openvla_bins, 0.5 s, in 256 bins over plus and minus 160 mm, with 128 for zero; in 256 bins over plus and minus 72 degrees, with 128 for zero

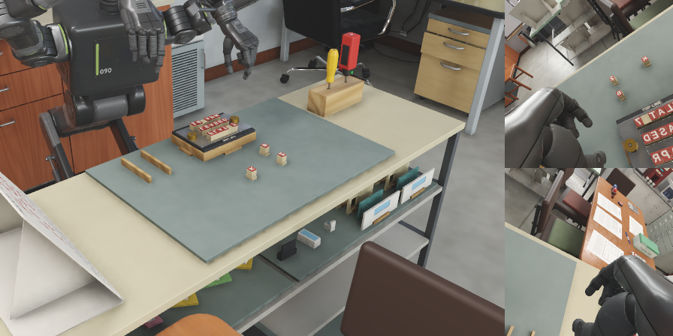R -216 -228 1257, -5 85 52, 54 46 -70, 21, tips 15 22 124, 15 72 126, 6 43 74, -10 40 66, -22 39 60. L -38 -259 1579, -5 86 52, -78 -35 51, 22, tips 16 -21 124, 15 -73 126, 6 -43 73, -10 -41 64, -22 -40 57. Base. Camera 793, 4 -85 -52

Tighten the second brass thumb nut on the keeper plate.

129 128 128 128 128 128 58 128 128 128 128 128 128 128 128 128 128 128 128 128 128 128 135 109 133 128 128 128 58 128 128 128 128 128 128 128 128 128 128 128 129 128 128 129 128 128 128
